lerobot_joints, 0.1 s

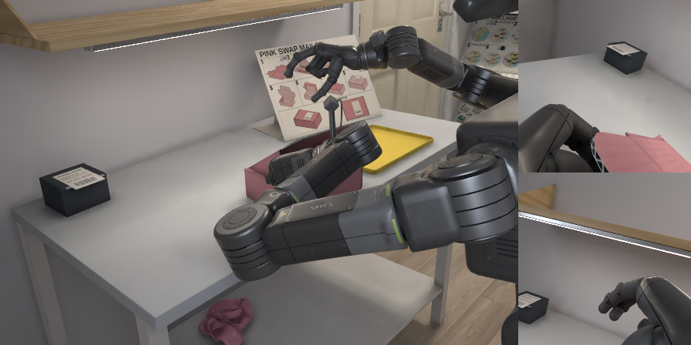R joints 94 39 -60 119 39 -65 79, 560 -27 273, 45 53 -72, 83 5 55, 69, tips 15 4 124, 24 89 126, 7 89 125, -10 40 66, -21 39 60. L joints 78 28 -74 126 13 -113 150, 537 82 94, 68 -37 -63, -48 -88 0, 0, tips 17 -38 124, 22 -53 125, 5 -49 123, -10 -43 56, -22 -42 51. Torso joints 171. Base. Camera -178 835 549, 66 -64 -39, -71 -70 -5
{"right_j1.pos": 93.7, "right_j2.pos": 38.5, "right_j3.pos": -59.7, "right_j4.pos": 119.3, "right_j5.pos": 39.3, "right_j6.pos": -65.3, "right_j7.pos": 78.6, "right_grip.pos": 72, "right_thumb_x.pos": 15.2, "right_thumb_y.pos": 4.5, "right_thumb_z.pos": 124.5, "right_index_x.pos": 24.0, "right_index_y.pos": 88.6, "right_index_z.pos": 125.5, "right_middle_x.pos": 6.6, "right_middle_y.pos": 89.1, "right_middle_z.pos": 125.4, "right_ring_x.pos": -9.7, "right_ring_y.pos": 40.0, "right_ring_z.pos": 65.9, "right_little_x.pos": -21.2, "right_little_y.pos": 38.8, "right_little_z.pos": 59.7, "left_j1.pos": 78.0, "left_j2.pos": 28.1, "left_j3.pos": -74.2, "left_j4.pos": 125.5, "left_j5.pos": 12.9, "left_j6.pos": -113.4, "left_j7.pos": 149.5, "left_grip.pos": 0, "left_thumb_x.pos": 16.9, "left_thumb_y.pos": -38.4, "left_thumb_z.pos": 124.3, "left_index_x.pos": 22.3, "left_index_y.pos": -52.6, "left_index_z.pos": 125.2, "left_middle_x.pos": 4.5, "left_middle_y.pos": -49.0, "left_middle_z.pos": 123.4, "left_ring_x.pos": -9.9, "left_ring_y.pos": -43.3, "left_ring_z.pos": 56.3, "left_little_x.pos": -21.7, "left_little_y.pos": -41.8, "left_little_z.pos": 51.3, "t1.pos": 170.9, "forward.pos": 0.0, "left.pos": 0.0, "turn_left.pos": 0.0}

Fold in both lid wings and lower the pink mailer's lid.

{"right_j1.pos": 93.6, "right_j2.pos": 38.6, "right_j3.pos": -59.6, "right_j4.pos": 119.4, "right_j5.pos": 39.2, "right_j6.pos": -65.3, "right_j7.pos": 78.7, "right_grip.pos": 72, "right_thumb_x.pos": 15.2, "right_thumb_y.pos": 4.5, "right_thumb_z.pos": 124.5, "right_index_x.pos": 23.9, "right_index_y.pos": 88.9, "right_index_z.pos": 125.5, "right_middle_x.pos": 6.6, "right_middle_y.pos": 89.3, "right_middle_z.pos": 125.4, "right_ring_x.pos": -9.8, "right_ring_y.pos": 40.2, "right_ring_z.pos": 65.6, "right_little_x.pos": -21.0, "right_little_y.pos": 38.8, "right_little_z.pos": 59.6, "left_j1.pos": 77.7, "left_j2.pos": 28.2, "left_j3.pos": -74.4, "left_j4.pos": 125.2, "left_j5.pos": 13.4, "left_j6.pos": -112.9, "left_j7.pos": 149.1, "left_grip.pos": 0, "left_thumb_x.pos": 14.0, "left_thumb_y.pos": -65.2, "left_thumb_z.pos": 111.4, "left_index_x.pos": 20.0, "left_index_y.pos": -38.2, "left_index_z.pos": 118.8, "left_middle_x.pos": 5.0, "left_middle_y.pos": -40.8, "left_middle_z.pos": 119.2, "left_ring_x.pos": -10.0, "left_ring_y.pos": -43.1, "left_ring_z.pos": 56.5, "left_little_x.pos": -21.4, "left_little_y.pos": -41.9, "left_little_z.pos": 51.3, "t1.pos": 170.6, "forward.pos": 0.0, "left.pos": 0.0, "turn_left.pos": 0.0}
